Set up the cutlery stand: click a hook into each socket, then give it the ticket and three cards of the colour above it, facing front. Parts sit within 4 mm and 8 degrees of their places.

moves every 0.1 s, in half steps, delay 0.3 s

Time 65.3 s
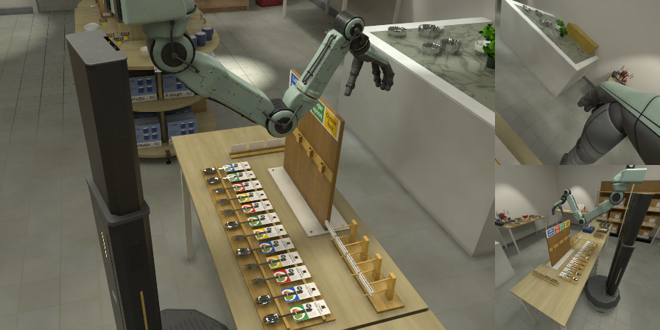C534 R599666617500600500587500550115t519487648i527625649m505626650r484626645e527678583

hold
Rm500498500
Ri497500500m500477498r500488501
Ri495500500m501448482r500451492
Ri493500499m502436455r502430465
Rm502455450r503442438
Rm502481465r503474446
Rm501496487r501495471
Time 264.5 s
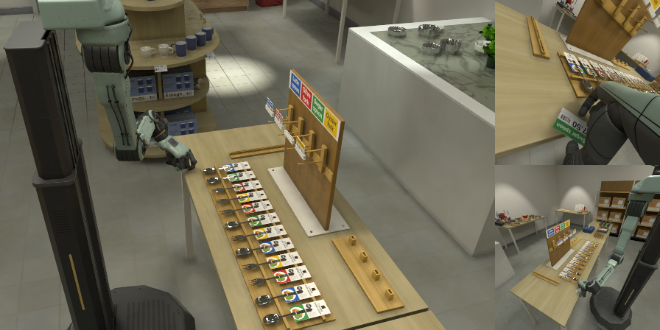C534 R434800691508600503590494457034t520519634i521593637m508552586r487549576e400727615

R484464496i501495497r500500501
R490478497m499500501
hold
R500498500
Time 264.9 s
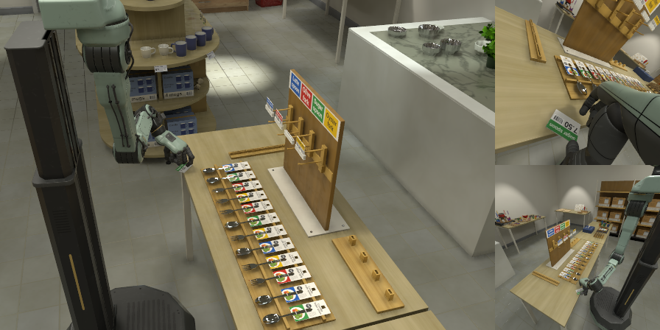C534 R430792690507600503590495457035t521520634i520596637m508552589r487549579e399728613

hold
hold
Rt500499502i500501502m500500501
Rt501494508i501508509m500501514
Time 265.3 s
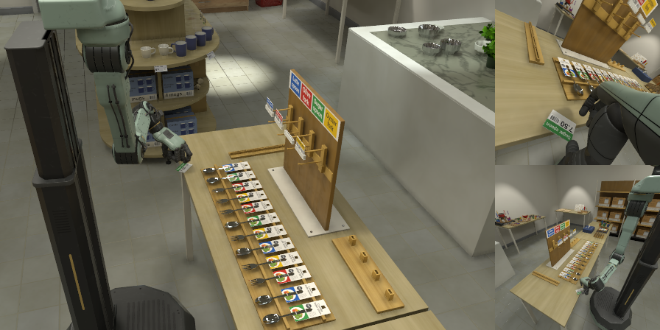C534 R429790690507600502590495457034t521520634i521593636m507552590r487549580e399728612

Rt501483514i503520514m499514538
Rt498474512i507526511m499549554
Rt498476505i508517504m501564541
Rt499485500i507507500m502555519
Rt500493499i504503499m502530503
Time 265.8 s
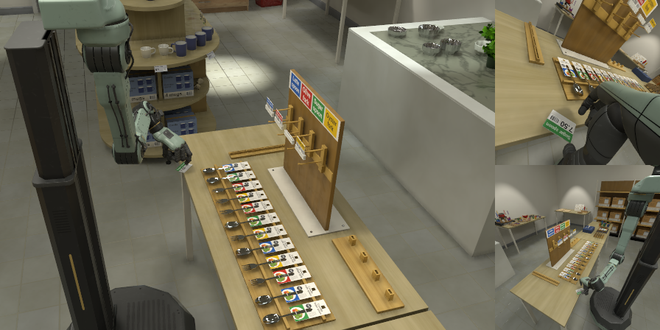C534 R429790690507600502590495457048t522512643i521604646m507554608r487549580e399728612

Ri502506498
hold
R498500498t500504501i500499499m500495500
R498500498496496502500t500507501i500495499m500491500
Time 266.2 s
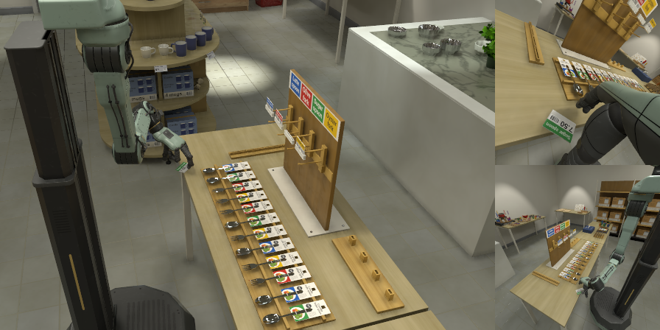C534 R429790690507600502590495457115t520487648i530620651m508622650r487549580e399728612

R498502496492490503500t500510501i500493499m500488500
R495502494488484503500t500510500i500494498m500489500
R493504493484478503500t499510500i500493499m500489500
R491502491482476502500t499510500i500492500m500489500
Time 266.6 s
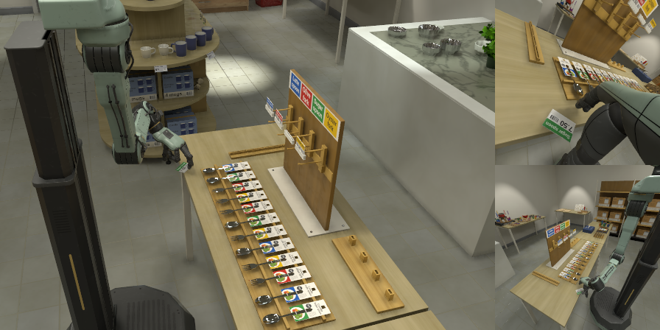C534 R429790689506600501590495458109t520491648i530618651m508620650r487549580e399728612

R491504491482476502500t500511500i500490500m500489500
R491504491482476504500t500511500i500490500m500489500
R491504491480476504500t500511500i500489500m500489500
R491504491480476504500t500510500i500489500m500489500
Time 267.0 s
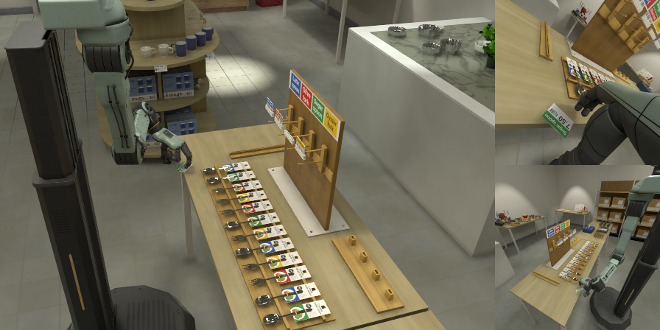C534 R427790687505599491596493473084t519504649i530608650m508606650r487549580e398729611

R491504491482474504500t500510500i500489500m500489500
R491504491482474504500t500509500i500489500m500490500
R491504491482476504500t500509500i500489500m500490500
R491504491480476504500t500510500i500489500m500495500
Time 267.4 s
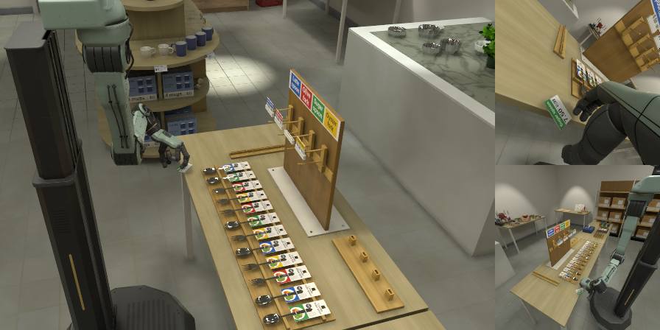C534 R425791685505597477599493492056t519517649i530594650m508591650r487549580e398729611

R489504489480476504500t500510500i500495500m500495500
R489504491482474504500t500504500i500496500m500497500
R491506491482474504500t500504500m500497500
R491506489480476504500t500502499m500498499r500500499
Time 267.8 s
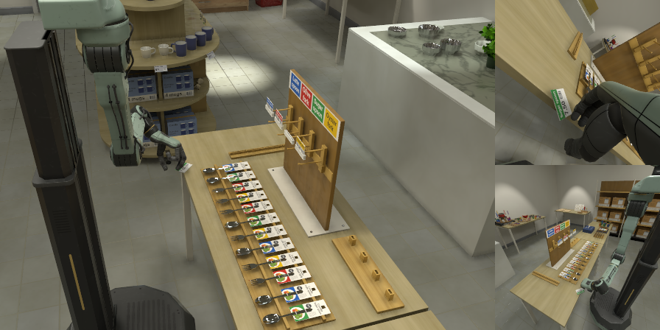C534 R424792682509593464599496513032t519529649i530580650m508579650r487549580e397729610

R489504489480476504500t501506498i500497499m500497499r500500496
R489504489482476504500t500499500i501500500m500499500r500499500
R489506489482476506500t500502500i500499500m500499500r500500501
R489506489480474506500t500504500i500498500m500499500r500501498
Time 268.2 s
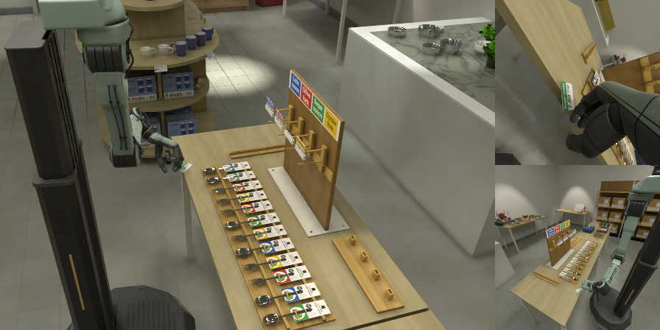C534 R422793679514587453595502532022t519535649i530576650m508576650r487549580e397729608

R489504489480474504500t500505499m500498499r500500496
R489504489482476504500t500498500i500501500m500502500r500500502
R489506491482476504500t499496501
R491506491480476504500m500502501
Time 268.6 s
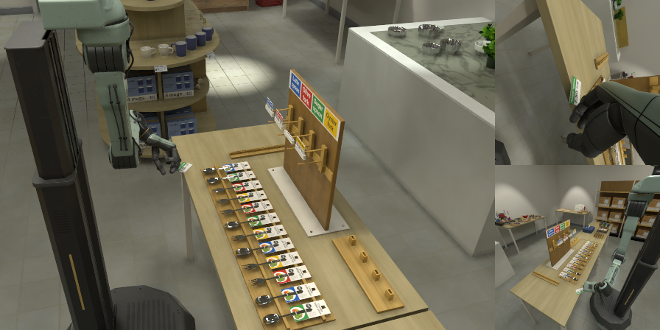C534 R419794676522580444587511549017t520538648i531574650m508574649r487549578e396729607

R493504493480476504500t500499501r500500501
R493504495480474502500
R494504497480474502500
R494502499482476502500
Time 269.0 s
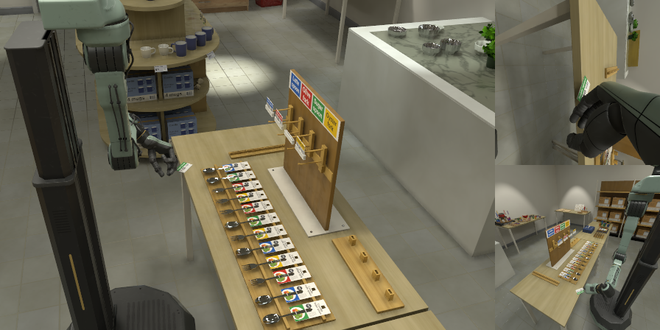C534 R418794674531572438576521562020t519536649i531575650m508576649r487549580e396730605

R494500501482476502500
R496502500480476502500
R496502500480476502500
R496502500480476500500
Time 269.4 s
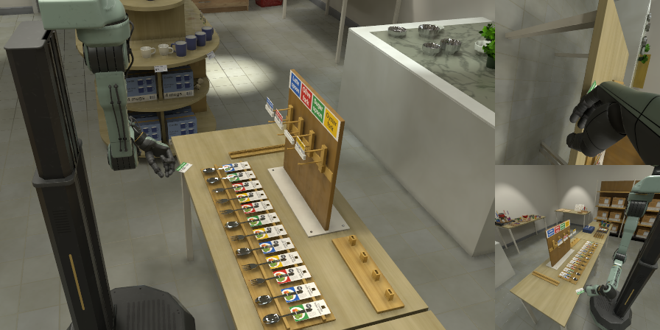C534 R417795673543563435562532572020t519537649i531575650m508576650r487549580e395730605

R496502500482476500500
R496502500482476502500
R496502498480476502500
R496502498480476502500
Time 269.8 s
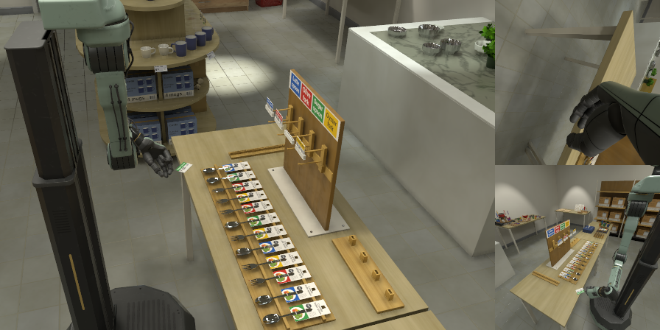C534 R416795673555553435548544576020t519537649i531575650m508576650r487549580e395730606

R496502498480476502500
R496502498480476502500
R496502498480476502500
R496502498480474500500
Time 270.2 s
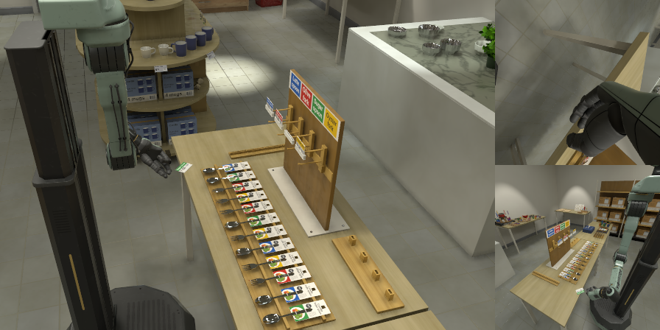C534 R416795673567544440533555576020t519537649i531575650m508576650r487549580e394730606

R498502498482474500500
R498504500482476500500
R498504502480478500500
R498504504480476498500
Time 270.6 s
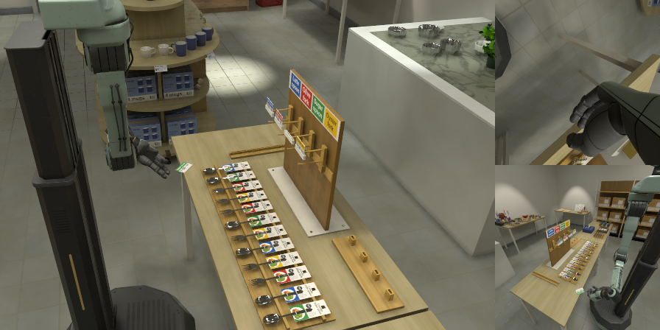C534 R415795673578535447518567572020t519537649i531575650m508576650r487549580e394730605

R499506506480476498500
R501506506480476496500
R501506508479476494500
R501508510481476494500
